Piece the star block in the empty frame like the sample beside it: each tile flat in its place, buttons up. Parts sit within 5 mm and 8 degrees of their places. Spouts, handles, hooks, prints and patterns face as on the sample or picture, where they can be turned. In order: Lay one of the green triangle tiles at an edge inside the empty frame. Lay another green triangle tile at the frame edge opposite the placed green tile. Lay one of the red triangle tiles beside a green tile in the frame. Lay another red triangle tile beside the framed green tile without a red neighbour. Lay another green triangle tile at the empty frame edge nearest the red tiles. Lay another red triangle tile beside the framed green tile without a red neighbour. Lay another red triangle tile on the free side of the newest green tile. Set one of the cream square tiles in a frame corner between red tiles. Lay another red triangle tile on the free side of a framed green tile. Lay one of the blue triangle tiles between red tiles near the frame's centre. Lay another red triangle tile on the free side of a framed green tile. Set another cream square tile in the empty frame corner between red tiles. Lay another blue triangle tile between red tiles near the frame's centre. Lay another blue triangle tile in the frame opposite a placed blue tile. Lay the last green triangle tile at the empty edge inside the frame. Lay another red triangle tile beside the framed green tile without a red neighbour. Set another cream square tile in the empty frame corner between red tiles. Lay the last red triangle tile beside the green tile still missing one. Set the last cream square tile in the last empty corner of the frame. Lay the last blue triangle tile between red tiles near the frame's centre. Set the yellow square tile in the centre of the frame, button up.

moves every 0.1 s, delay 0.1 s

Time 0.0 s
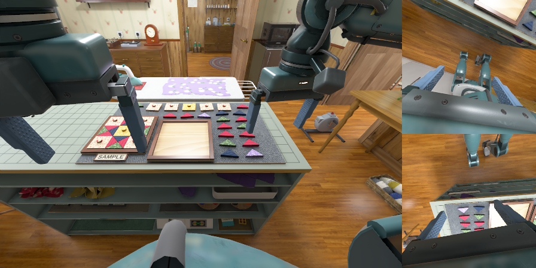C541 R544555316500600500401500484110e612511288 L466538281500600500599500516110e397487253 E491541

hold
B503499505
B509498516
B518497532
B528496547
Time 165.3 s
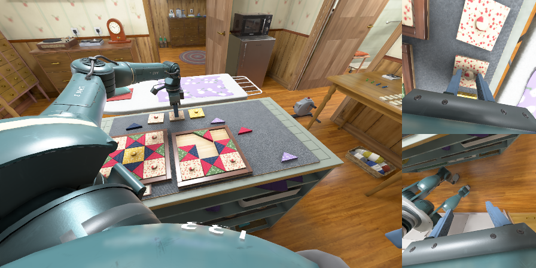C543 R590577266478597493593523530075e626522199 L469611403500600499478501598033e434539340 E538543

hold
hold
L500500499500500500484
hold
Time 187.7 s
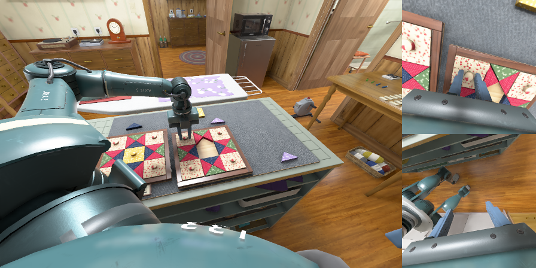C543 R590577266478597493593523530075e626522199 L484610359501600500597499525033e416538331 E538543

hold
hold
hold
L500497500
L500494500
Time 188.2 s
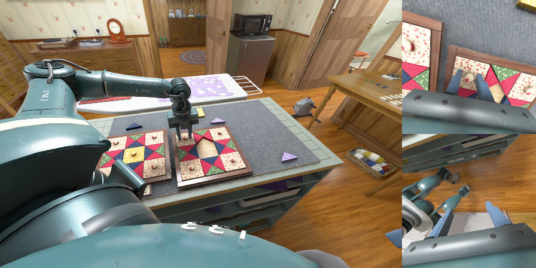C543 R590577266478597493593523530075e626522199 L484610359500600500597500525033e416538331 E538543

L497490501500497500500
L492488504499493500516
L480489509499485500500
L467492513500476500500
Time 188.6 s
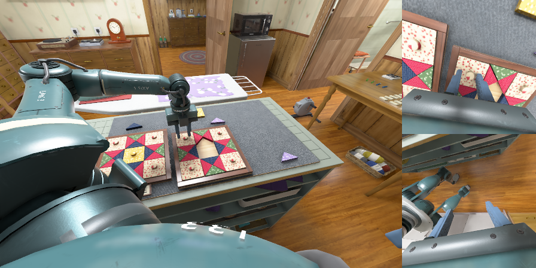C543 R590577266478597493593523530075e626522199 L483606360500600500596500529036e415537330 E538543

L455496518500466500500
L446499522500460500500
L442500523500457500500
L440500523500456501500
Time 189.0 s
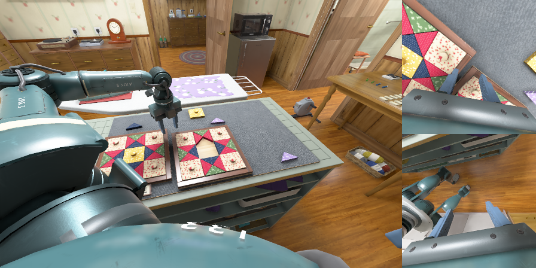C543 R590577266478597493593523530075e626522199 L465604367501600500573500569049e406539322 E538543

L440500523500455501500
L442500524500456500500
L445502523500459500500
L450505520500463501500
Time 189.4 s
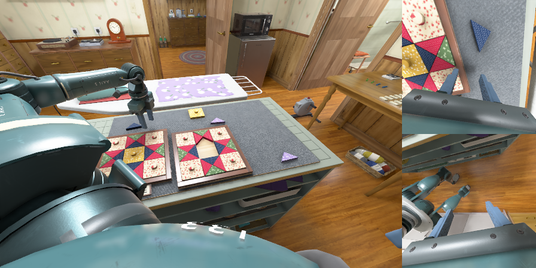C543 R590577266478597493593523530075e626522199 L437604378501600499508501600049e398540314 E538543

L461507516500471501500
L474508511501480501500
L487507506501490501500
L496506502
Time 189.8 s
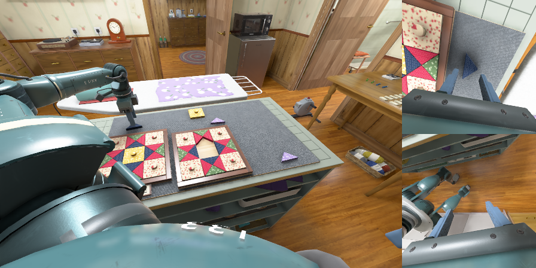C543 R590577266478597493593523530075e626522199 L423606383500600499471501596049e398540314 E538543

L500503500500500500500
hold
L500500500
L500500500500500500500
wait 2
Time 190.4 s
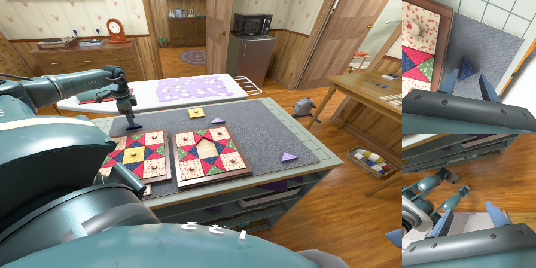C543 R590577266478597493593523530075e626522199 L421608384500600500468501595049e398540314 E538543

L501504499
L501508499
L501512499500499500500
L500514499
L500512499
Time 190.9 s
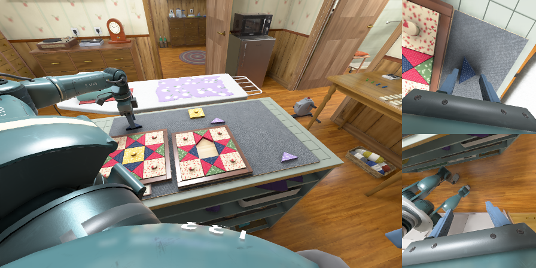C543 R590577266478597493593523530075e626522199 L422611384500600499468501595049e399540314 E538543

L500507500
L500503500
hold
hold
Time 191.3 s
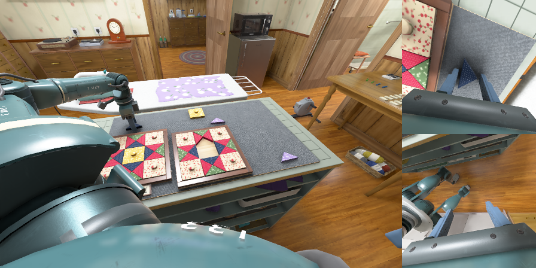C543 R590577266478597493593523530075e626522199 L422614383500600500467501595049e399540315 E538543

L500500500500500500484
hold
L500500500
hold
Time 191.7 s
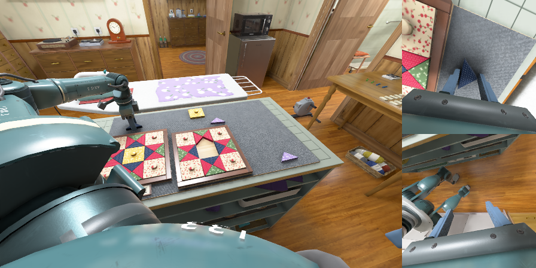C543 R590577266478597493593523530075e626522199 L422615383500600500467501595038e399540315 E538543

hold
hold
L500494500
L500486500
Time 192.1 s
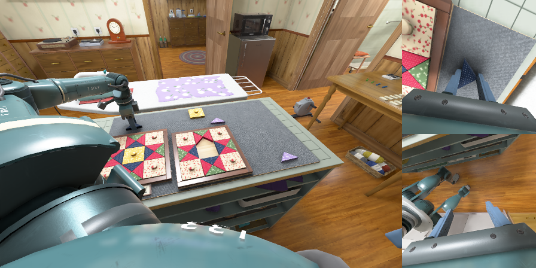C543 R590577266478597493593523530075e626522199 L422615383500600500467501595036e399540315 E538543

L501478499
L505475498
L515478495
L527483490500501500500
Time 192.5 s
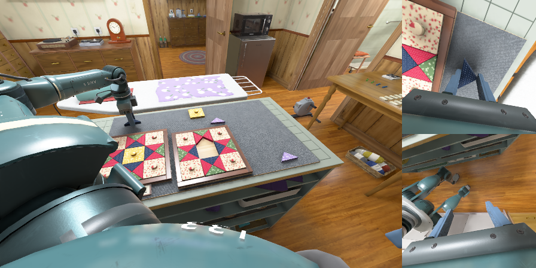C543 R590577266478597493593523530075e626522199 L423605383500600500467500595036e398540313 E538543

L541490485500502500500
L552496481500502500500
L558500478499502500500
L560501477499502500500
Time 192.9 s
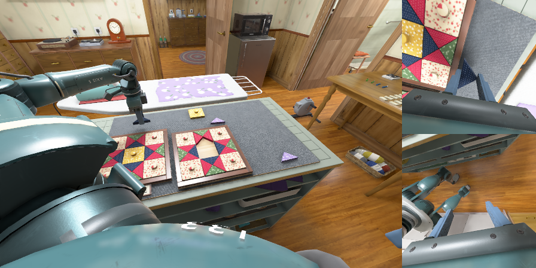C543 R590577266478597493593523530075e626522199 L442602376500600500470500595036e400540316 E538543

L561501476499502500500
L561500477500502499500
L561500477500502499500e524497523
Re500498499 L560500477500502499500e529495525
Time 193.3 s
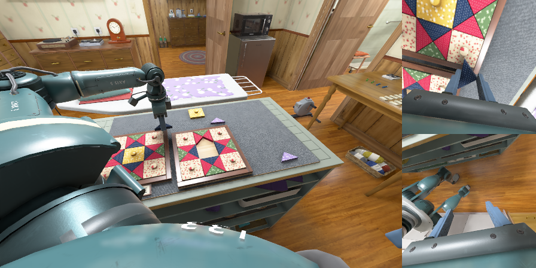C543 R590577266478597493593523530075e626522199 L467602366500600500473500596036e408539324 E538543

L561500477500503500500
L560498477
L555498479500502499500
L547497482500502499500
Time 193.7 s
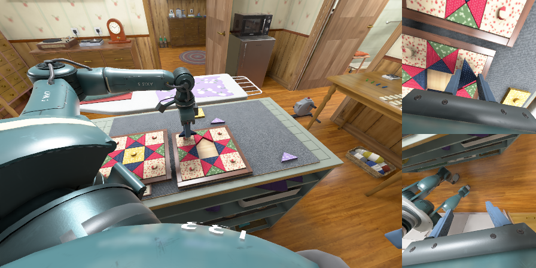C543 R590577266478597493593523530075e626522199 L490602358499600500475500597036e420538333 E538543

L533498487e527496512
L520498492
L509499497
hold
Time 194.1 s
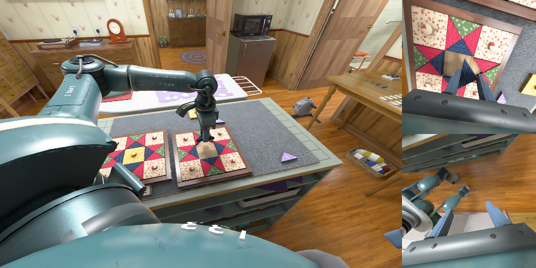C543 R590578266478597493593523530075e626522199 L505601352500600500477500597036e432538339 E538543

hold
hold
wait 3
L499505500
L499512501499500500500
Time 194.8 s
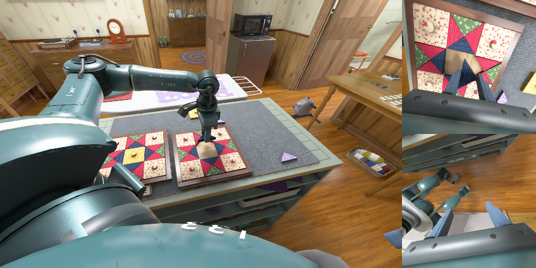C543 R590578266478597493593523530075e626522199 L505601352500600500477500597036e432538339 E538543

L499519501
L500523500
L500521500
L500517500
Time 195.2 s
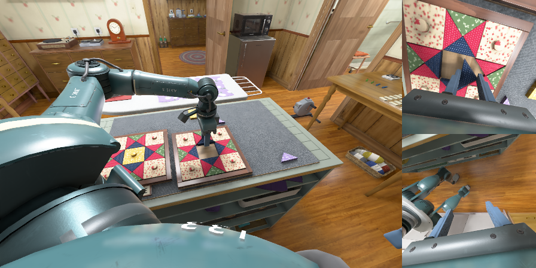C543 R590578266478597493593523530075e626522199 L505608352500600499477501597036e433540339 E538543

L500511500
L500506500500500499510
L500502500500500500508
L500501500500500500500
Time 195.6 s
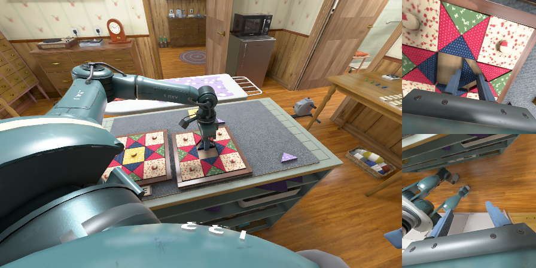C543 R590578266478597493593523530075e626522199 L505614352501600499477501597041e433542340 E538543

L500500500
hold
hold
hold
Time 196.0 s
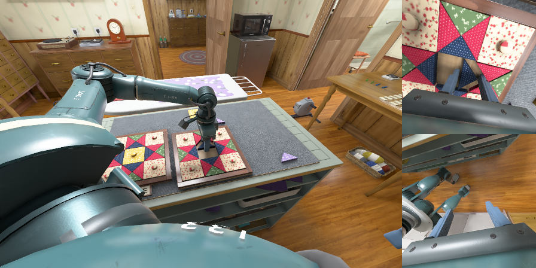C543 R590578266478597493593523530075e626522199 L505614352500600499477501597044e433542339 E538543

L500497500508500502500
L500494500515500504500
L501494501516500504500
L500496503512500503500
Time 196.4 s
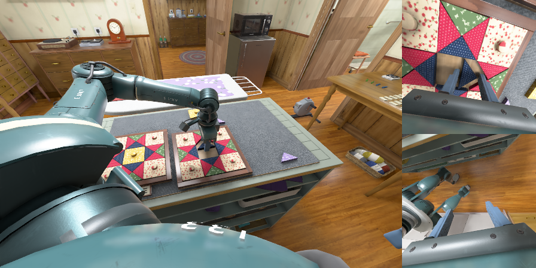C543 R590578266478597493593523530075e626522199 L505612352497599512477487597044e434541340 E538543

L499499506507500501500
L498500509
L497500510
L497500510
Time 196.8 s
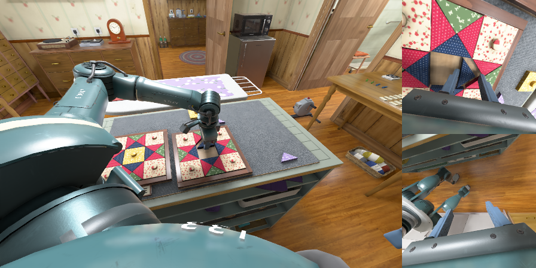C543 R590578266478597493593523530075e626522199 L504612355495598521477478595044e434541340 E538543

L498500509
L499500508
L499500506
L499500504
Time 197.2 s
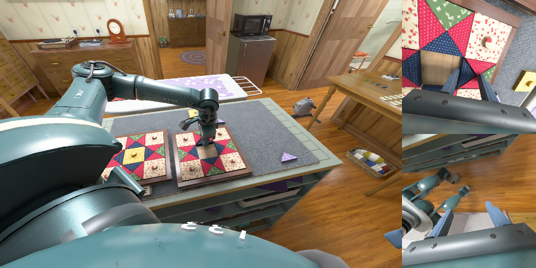C543 R590578266478597493593523530075e626522199 L504612359495598521477478595044e434541340 E538543

hold
hold
L500500500
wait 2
L500496499e501495501
L501492498
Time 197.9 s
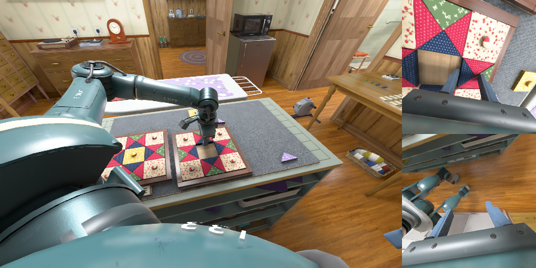C543 R590578266478597493593523530075e626522199 L504612359495598521477478595044e434541340 E538543

L501488501
L499486508499500500489
L495487522497500500500
L493490535496500500500
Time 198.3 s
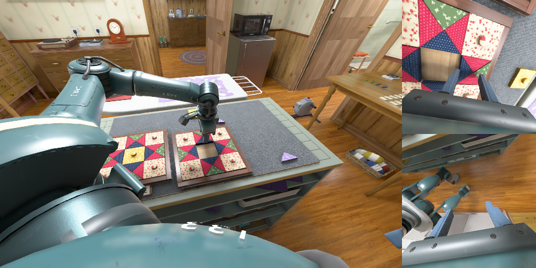C543 R590577266478597493593523530075e626522199 L504607360495598521478479595042e433538340 E538543

L491495548494500499500
L491499555493500498500
L490500558493500498500
L490500558494500498500
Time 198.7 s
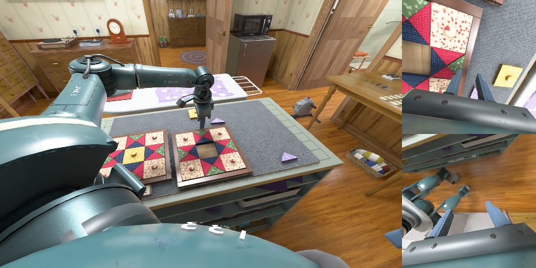C543 R590577266478597493593523530075e626522199 L500604379497599512477488597033e435538340 E538543

L490501552494500499500
L492501547495500499500
L494502538496500499500
L495502529497500499500
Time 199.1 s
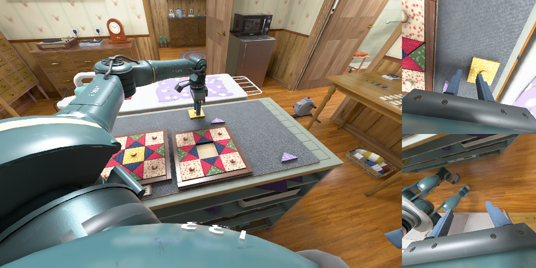C543 R590577266478597493593523530075e626522199 L496604404500600502477498597033e452541344 E538543

L497502517
L499502508
hold
hold
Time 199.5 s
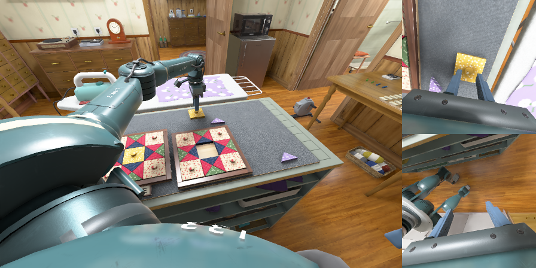C543 R590577266478597493593523530075e626522199 L494605410500600499477501597033e459542344 E538543

hold
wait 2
L500504499
L500508499
L500512499
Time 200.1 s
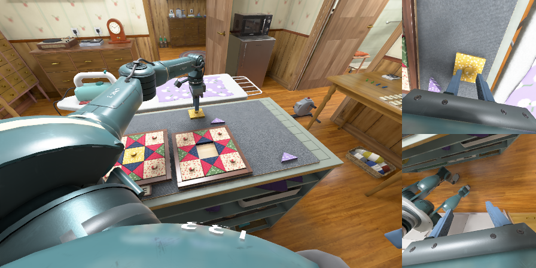C543 R590577266478597493593523530075e626522199 L495606410500600500477500597033e459542344 E538543

L500514499
L500512499
L500507500
L500504500
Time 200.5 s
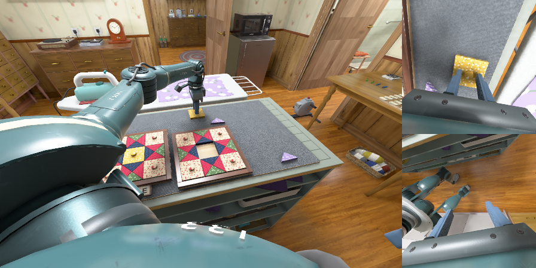C543 R590577266478597493593523530075e626522199 L494611410500600500477500597033e459545344 E538543

hold
hold
L501499500500500500484
hold
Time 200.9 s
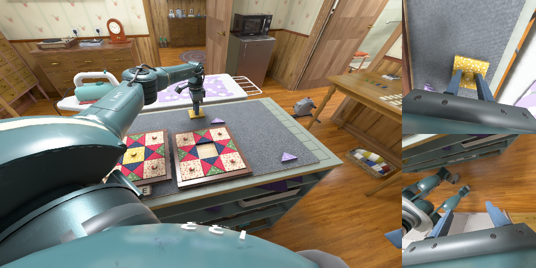C543 R590577266478597493593523530075e626522199 L494612410500600500477500597033e460545344 E538543

L500500500
hold
hold
L500500500500500500497
L500500500500500500497
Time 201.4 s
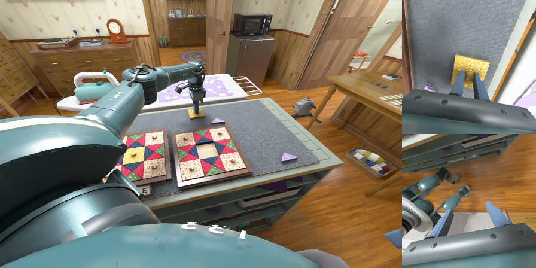C543 R590577266478597493593523530075e626522199 L495612410500600500477500597020e460545344 E538543

L500500500500500500497
L500500500500500500497
L500499500500500500497
L500494500500500500497
L500488500500500500497
L500481498500500500497
L501477495
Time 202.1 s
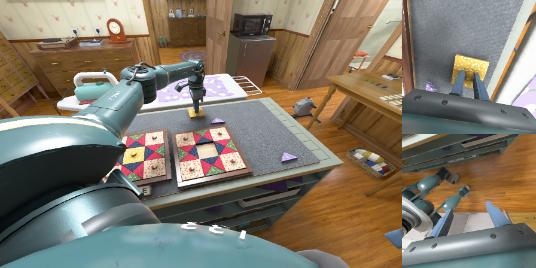C543 R590577266478597493593523530075e626522199 L495609410500600500477500597020e459544344 E538543

L503478485500500501500
L505484472
L507492458501500502500e465489495
L509497448501500502500e467491495
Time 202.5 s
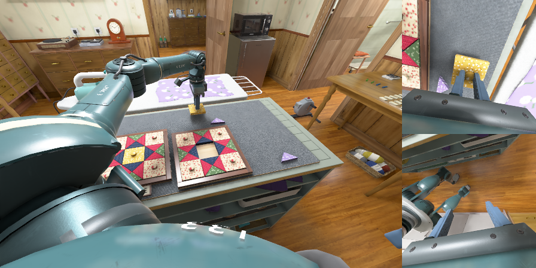C543 R590577266478597493593523530075e626522199 L496600401499600501477499597020e446538343 E538543

L511500440501500503497e472495494
L512500437501500503497e478495494
L512501435501500503500
L513501435501500502497
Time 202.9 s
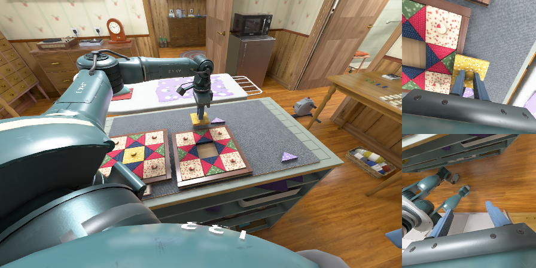C543 R590577266478597493593523530075e626522199 L500599379495600503477496597020e438535341 E538543

L512501438500500502500
L511501444500500502497
L509502456500500502497
L506503469500500502497
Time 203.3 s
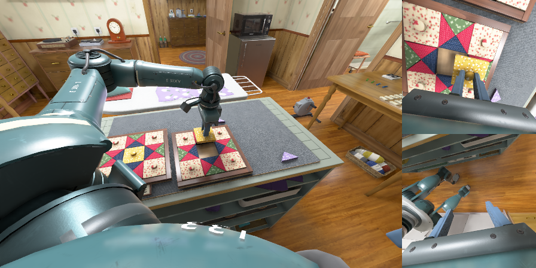C543 R590577266478597493593523530075e626522199 L505599353492600505478493597020e436535340 E538543

L503503483500500501497
L501502493500500500497
L501501499500500500497
L501501500499500500497
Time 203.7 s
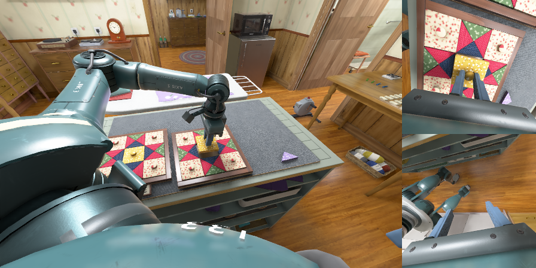C543 R590577266478597493593523530075e626522199 L507600345490599506478492597020e438535341 E538543

L500501500499500500497
L500500500500500500497
hold
hold
hold
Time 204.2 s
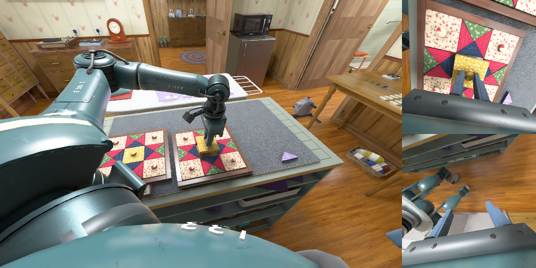C543 R590577266478597493593523530075e626522199 L507600345490599506478492597020e438535341 E538543

L500507500
L500513500500500500497
L500514500500500500497
L500510500500500500497
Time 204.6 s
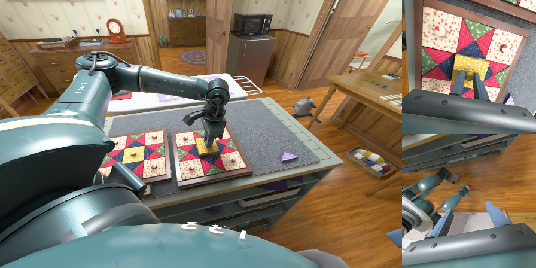C543 R590577266478597493593523530075e626522199 L507604345490599505478492597020e438536341 E538543

L501506499
L503503498
L502502499500500499500
L501502500499500498500
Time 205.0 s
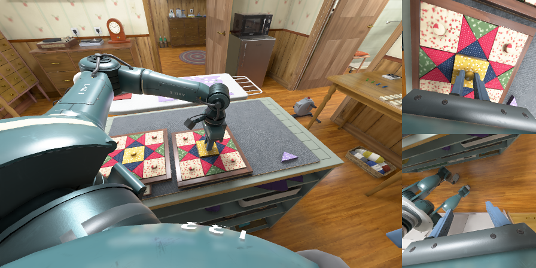C543 R590577266478597493593523530075e626522199 L508606344490599505478492597020e439537341 E538543

L500504501498500496500
L499506501497500494500
L498507501497500494500
L498506500497500496513
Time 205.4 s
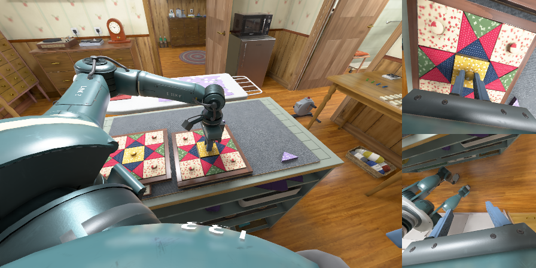C543 R590577266478597493593523530075e626522199 L507608345497600502477497597020e436538341 E538543

L499503500498500498500
hold
hold
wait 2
L500497500
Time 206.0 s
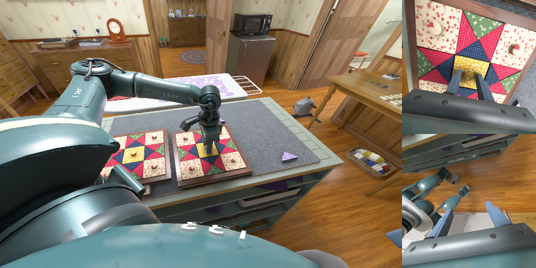C543 R590577266478597493593523530075e626522199 L507609345499600500477500597033e434539340 E538543

L500494500
L497489500
L492485500
L482481499
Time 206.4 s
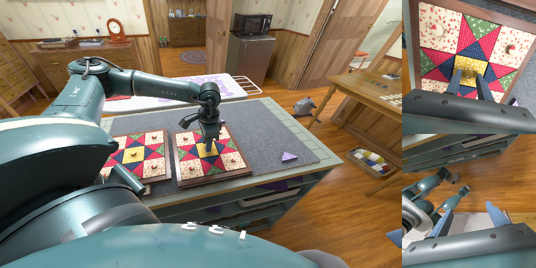C543 R590577266478597493593523530075e626522199 L505605345499600500477500597033e432538339 E538543

L471478498500500500540
L459476498500500500540
L450476498499500500540
L446475498499500500533
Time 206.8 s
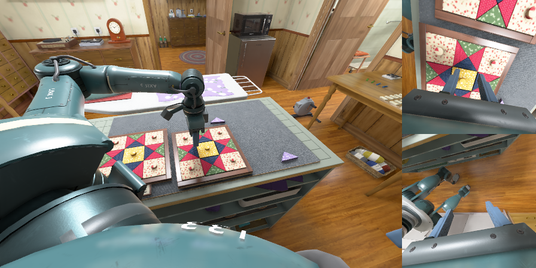C543 R590577266478597493593523530075e626522199 L492596344500600500477500597047e421537334 E538543

L446476498
L451478498
L458481498
L470486499
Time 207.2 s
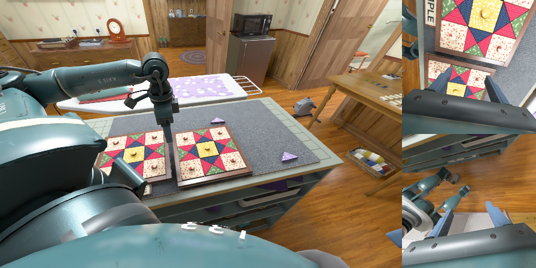C543 R590577266478597493593523530075e626522199 L469586343500600500477500597075e399539315 E538543

L482492499
L492496500
hold
hold
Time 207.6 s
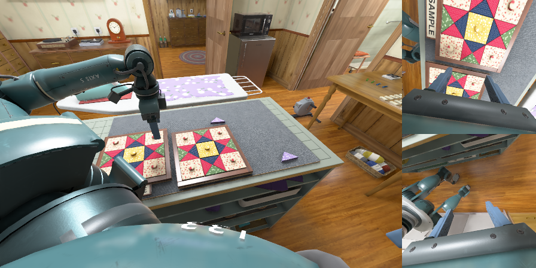C543 R590577266478597493593523530075e626522199 L464583342500600500478500597075e397540311 E538543

hold
hold
hold
hold
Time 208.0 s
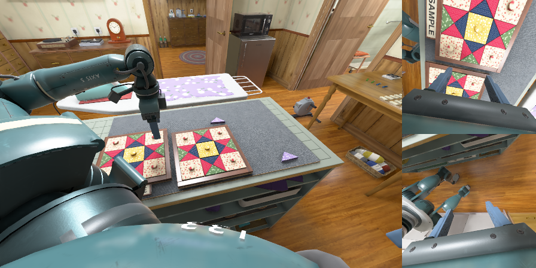C543 R590577266478597493593523530075e626522199 L464583342500600500477500597075e397540312 E538543

hold
hold
hold
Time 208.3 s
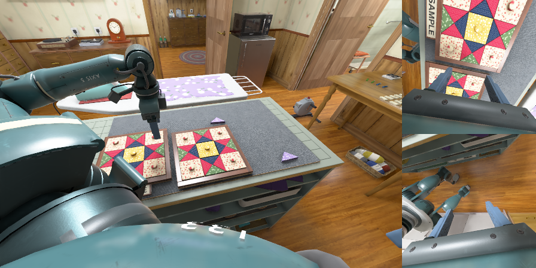C543 R590577266478597493593523530075e626522199 L464583342500600500477500597075e397540312 E538543

hold
hold
hold
hold
hold
hold
L499500500
done
